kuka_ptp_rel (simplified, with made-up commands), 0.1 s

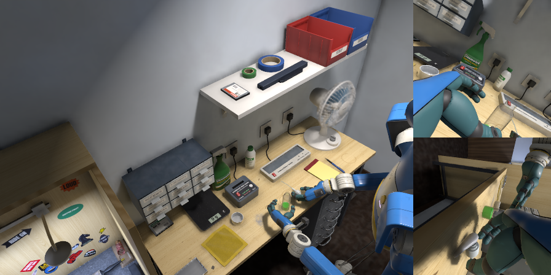R joints -27 21 -24 116 -6 -21 -51, 418 -181 777, 74 -36 -57, 44 90 0, 41, tips 15 19 125, 21 75 126, 4 75 125. L joints -4 19 -33 98 78 -19 13, 455 -37 834, 3 -96 -29, -100 -3 0, 62, tips 15 -8 124, 21 -85 126, 4 -86 125. Torso joints 668. Base. Camera 316 782 1975, 39 -64 -66, -89 -45 -9

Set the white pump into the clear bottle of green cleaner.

R: GRIP(41.5)
L: GRIP(61.7)
